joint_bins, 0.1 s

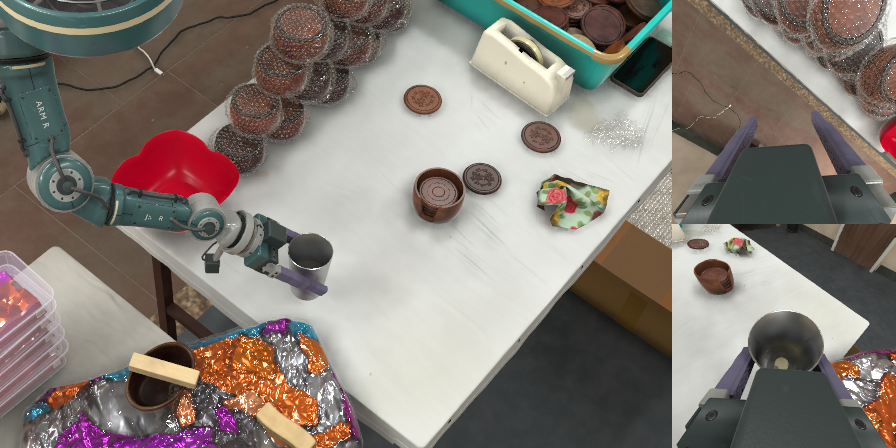R joints 5 37 -22 71 16 -17 26, 436 -343 104, 78 -4 -62, -3 -100 4, 65. L joints 60 47 -57 76 68 -95 23, 397 295 247, 0 0 -100, 0 -100 0, 80. Torso joints 674. Camera 271 -1323 1613, 11 57 -81, 99 -9 7

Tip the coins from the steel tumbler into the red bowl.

122 132 132 145 124 115 129 175 128 128 128 128 128 128 128 255 128
